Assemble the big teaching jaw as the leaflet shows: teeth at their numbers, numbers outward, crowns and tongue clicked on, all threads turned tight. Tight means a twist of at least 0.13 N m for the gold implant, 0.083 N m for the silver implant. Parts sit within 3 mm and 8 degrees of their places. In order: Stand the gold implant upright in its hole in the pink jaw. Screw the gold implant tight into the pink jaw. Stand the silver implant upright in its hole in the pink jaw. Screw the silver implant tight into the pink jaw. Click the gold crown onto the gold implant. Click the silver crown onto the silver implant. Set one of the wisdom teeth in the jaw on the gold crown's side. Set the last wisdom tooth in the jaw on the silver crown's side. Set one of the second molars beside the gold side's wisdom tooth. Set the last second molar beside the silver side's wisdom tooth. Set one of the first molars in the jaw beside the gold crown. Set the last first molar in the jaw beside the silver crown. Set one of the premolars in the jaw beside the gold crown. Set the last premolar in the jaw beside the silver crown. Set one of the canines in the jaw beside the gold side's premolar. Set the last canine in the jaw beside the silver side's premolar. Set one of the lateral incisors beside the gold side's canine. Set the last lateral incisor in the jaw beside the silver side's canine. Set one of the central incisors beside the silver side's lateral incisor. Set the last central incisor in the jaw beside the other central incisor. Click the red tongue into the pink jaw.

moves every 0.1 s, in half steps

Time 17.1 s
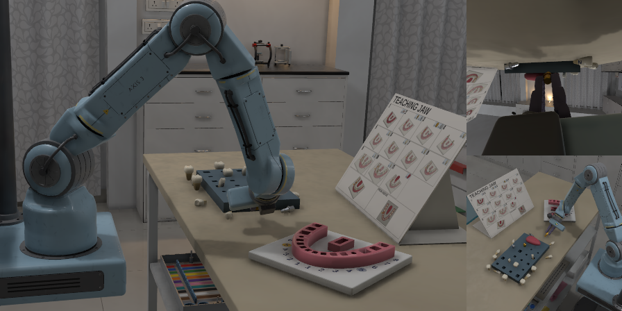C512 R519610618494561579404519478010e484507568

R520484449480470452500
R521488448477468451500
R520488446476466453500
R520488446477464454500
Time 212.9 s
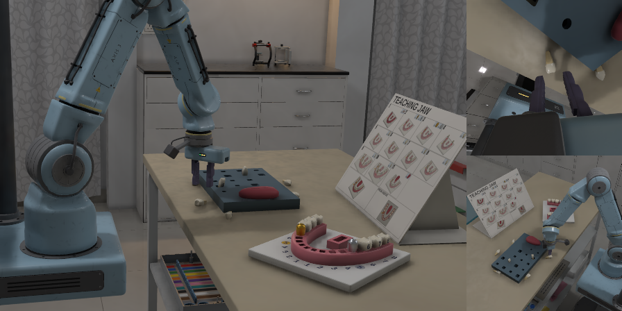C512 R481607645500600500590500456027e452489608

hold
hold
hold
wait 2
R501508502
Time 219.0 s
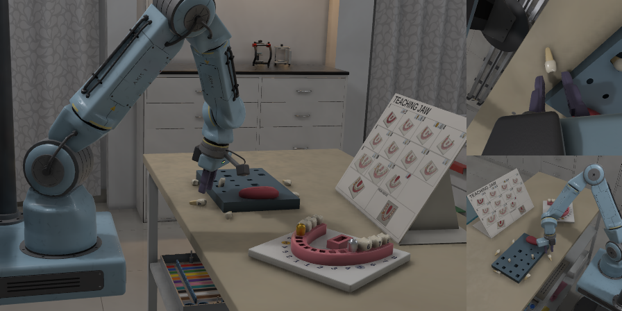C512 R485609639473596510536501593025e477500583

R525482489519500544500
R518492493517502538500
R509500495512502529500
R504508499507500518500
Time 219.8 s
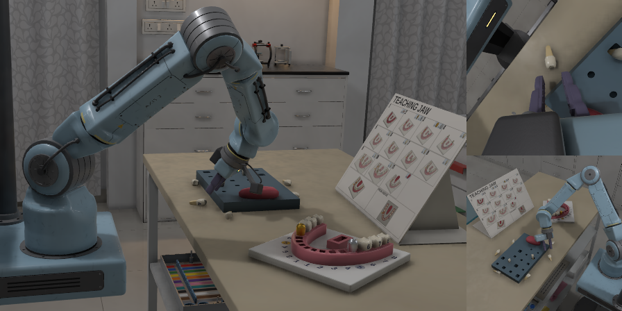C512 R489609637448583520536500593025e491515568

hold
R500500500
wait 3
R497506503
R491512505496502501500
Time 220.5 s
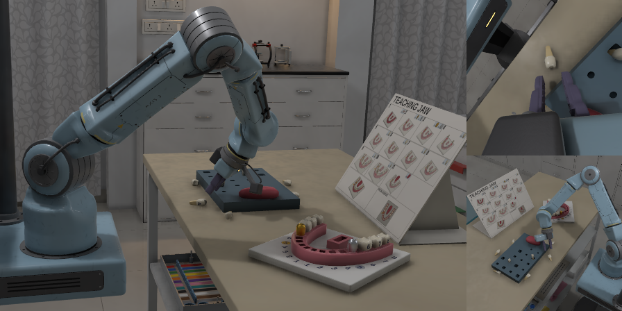C512 R488609638448583520536500593025e492515569

R485520507492502499500
R482526507493502498500
R481528508496502498500
R484526506
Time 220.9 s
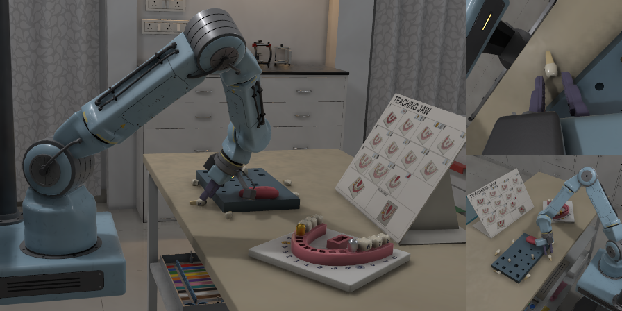C512 R485614639449584517538505593025e493516573

R488520505
R491514502
R497506503
R500502503
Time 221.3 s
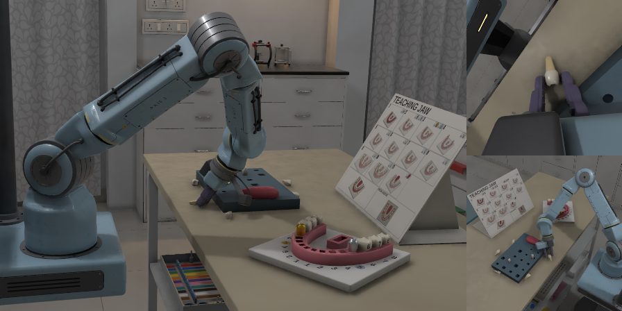C512 R483617640449585517538505593025e495517575

hold
hold
R501500502500500500491
hold
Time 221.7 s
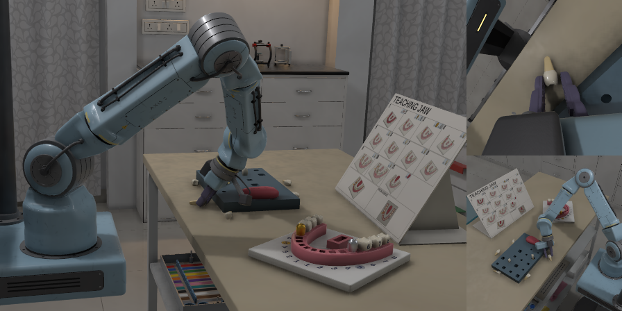C512 R483617640449585517538505593020e495517575

hold
R500500500500500500494
hold
hold
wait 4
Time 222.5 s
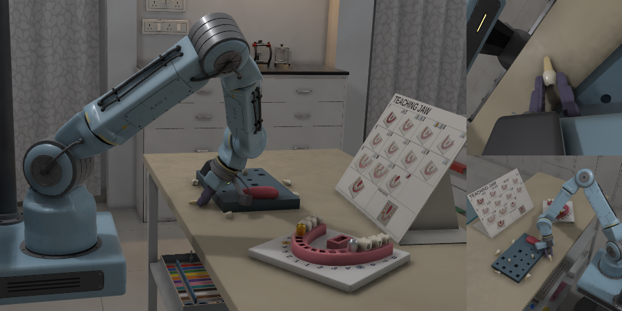C512 R483617640449585516538505593018e495517575

R500492500
R500482500
R500468500
R502454499498500501500
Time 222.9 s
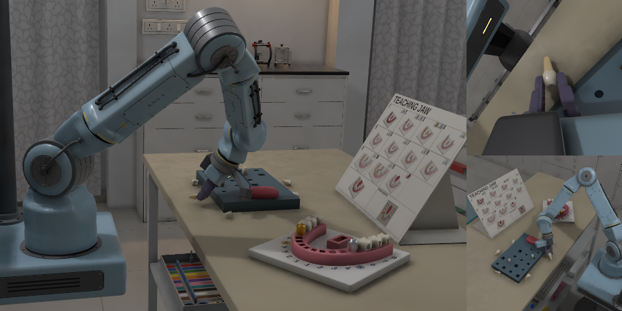C512 R483612640449585516538505593018e493515574

R504438492494502500500
R510428484489506499500
R518428469480510498500
R529436454473514496500
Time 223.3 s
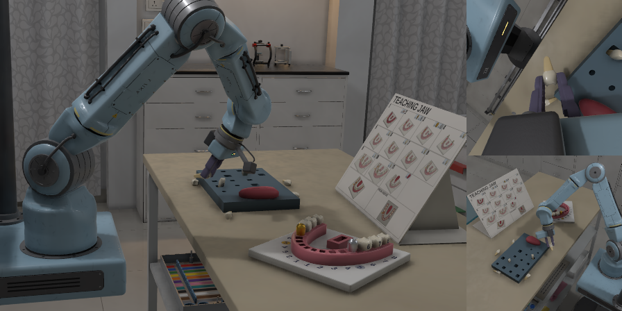C512 R486597635452587510543514589018e482505573

R539456438462520493500
R549474425454524489500
R557488415449528486500
R558496411446530483500
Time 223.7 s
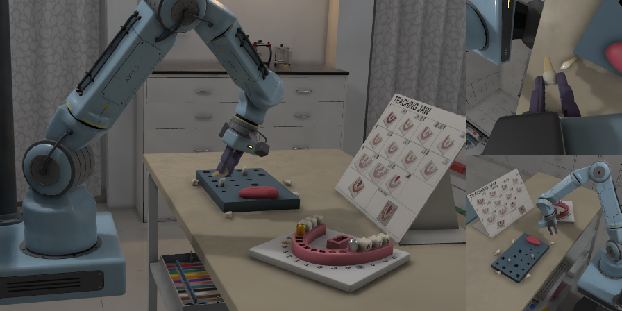C512 R497592619460591488561536570018e474497576

R560500410446532480500
R562500406447532477500
R562500406448530473500
R561500409449530470500
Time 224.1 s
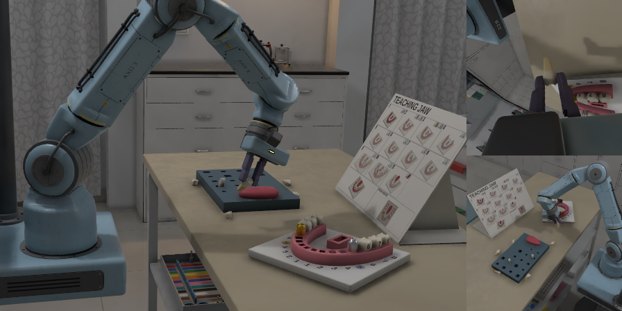C512 R511592599470588462582544536018e473497580

R560498410450528469500
R561498409452526468500e519514510
R561500409453526464500
R561504411455524462500
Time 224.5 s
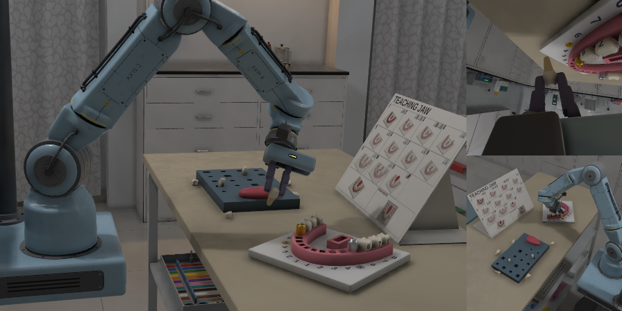C512 R524591580481577439596528505018e477499583

R553510421459520464500
R549520427463516466500
R539530444471512472500
R527534464482508481500
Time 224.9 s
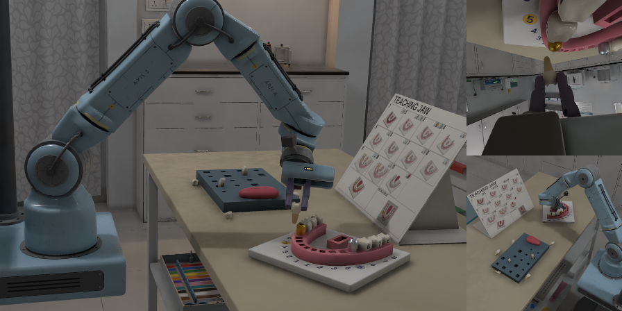C512 R533595566489564424599504489018e483505585

R514528480490504488500
R506518492
R500510497
hold
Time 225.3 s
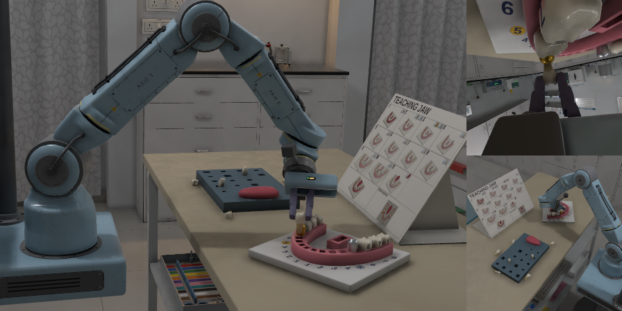C512 R534599564490562422599500488018e486508586

hold
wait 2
R501502502501502502500
R503508500506504500500
R503512500508506501500
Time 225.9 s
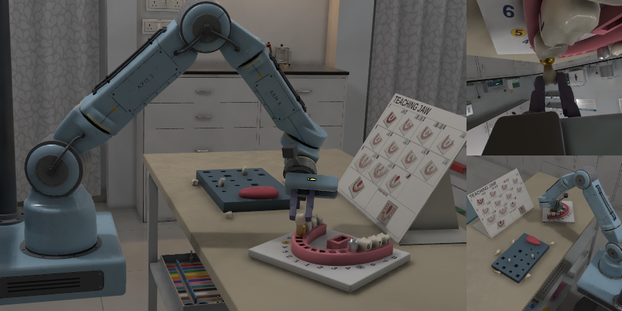C512 R535600564489564424599501487018e487508585

R502510499507506502500
R503510500506504500500
R501512502503502500500
R500512500
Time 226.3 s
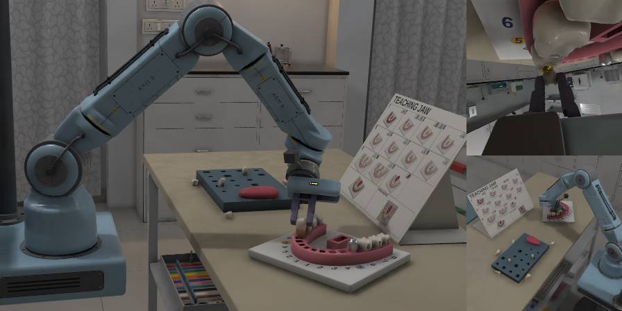C512 R535602564486567427599502483018e488510583

R500510500e506506492
R500510500
R499510498
R500510500
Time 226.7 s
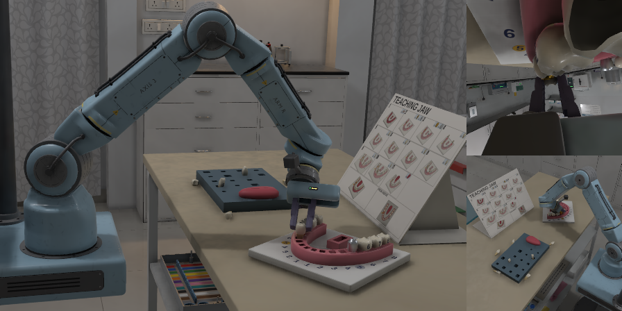C512 R535604564486567427599503483018e490511582

R500510500
R500508500
hold
hold
hold
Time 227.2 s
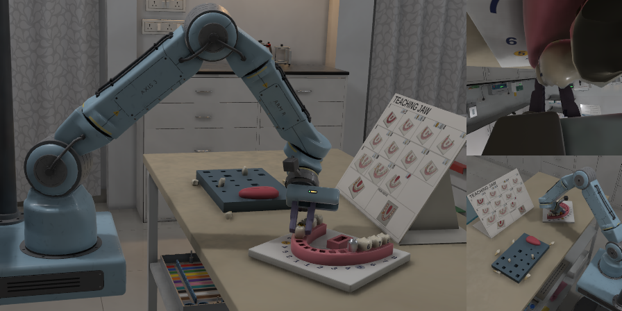C512 R535606564486567427599503483018e490512582

R500502500500500500510
R498502501500500500507
hold
hold
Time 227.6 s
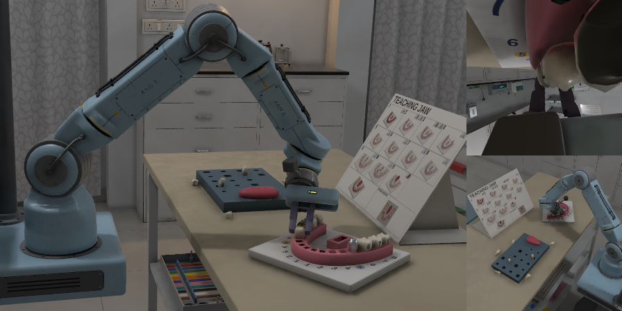C512 R535606564486567427599503483019e490512583

hold
hold
hold
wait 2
R500492503
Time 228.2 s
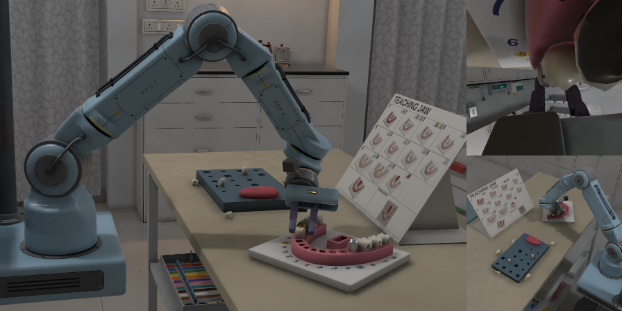C512 R535606565486567427599503483026e490512583

R501486507
R501476517501498502500
R499468527503496503500
R491464545506492508500
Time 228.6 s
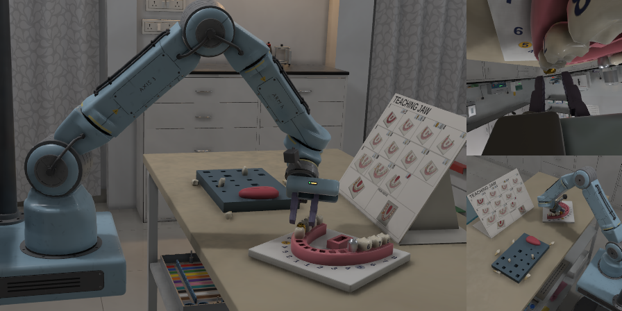C512 R535601568486567427599504485026e488509584

R481468561512486514503
R470478576518478519500
R460488586522472523503
R454496597526468525500e477480507
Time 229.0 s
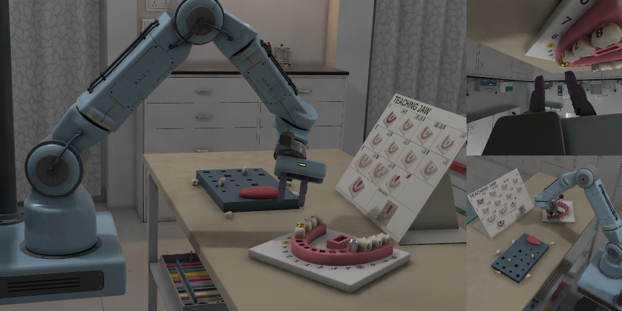C512 R528596584488574434598518502030e482504588

R449502601526464525500e480484504
R449502598526462525500
R449502601528462524505
R449502604528462521500
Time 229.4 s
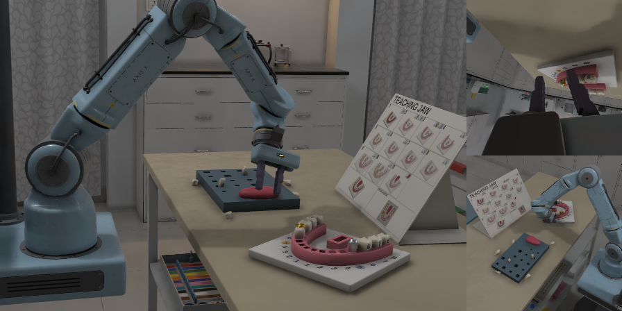C512 R517596605490584446589532534036e478500590

R449502604527460519500
R449504601526458518500
R450504602526456518505
R450502602526456515500e503504513
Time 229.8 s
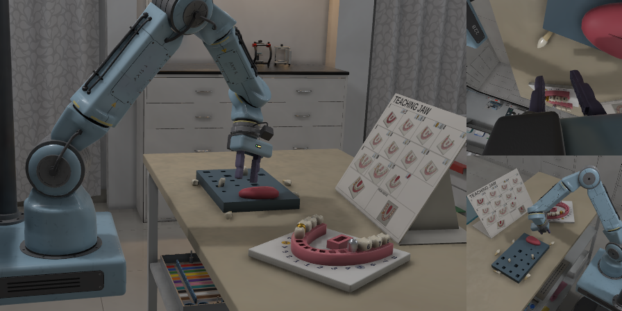C512 R506597627493591460568534565041e475499594

R450502602526456512500e506506513
R449502601525456511500e507508518
R450502602525456511505
R450502602525456508500
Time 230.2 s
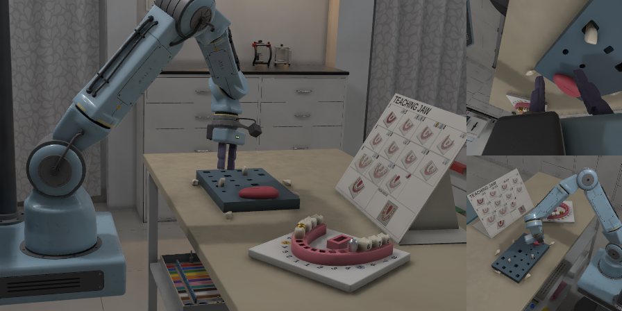C512 R494597650495597475538525589046e477501598

R450502602524454506500
R452504601523454502500
R454510597523456502505
R457520586520462502500
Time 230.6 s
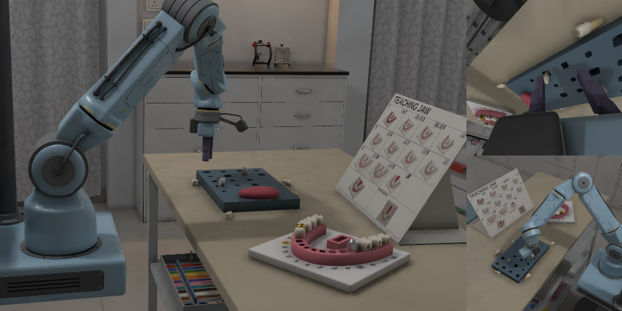C512 R483598671498600491505509599051e479505606

R466530571516468500500
R476538552512476498500e520530533
R486538533509486498500
R494528515504494499500
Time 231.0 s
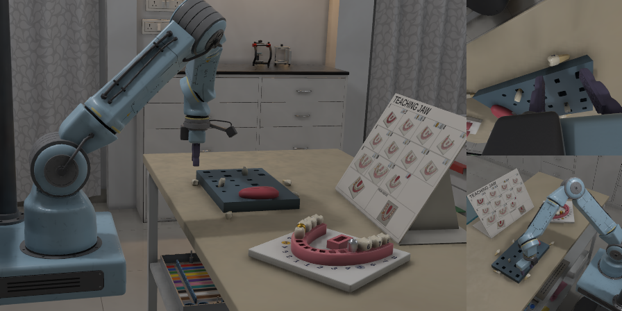C512 R477605683500600499486501599050e482511614

R497518505
hold
hold
hold
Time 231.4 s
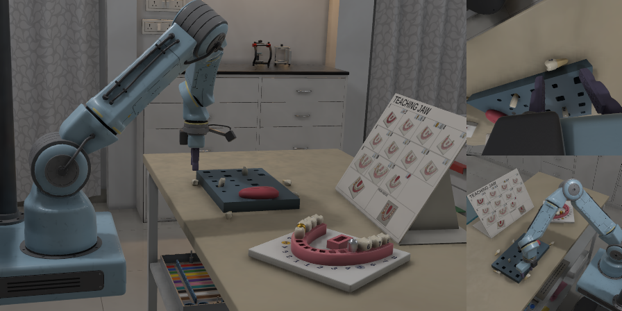C512 R477607683500600500485500599050e483512615

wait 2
R502506499500496500500
R503512500500494500500
R504520499501492502500
R504526499501488502500
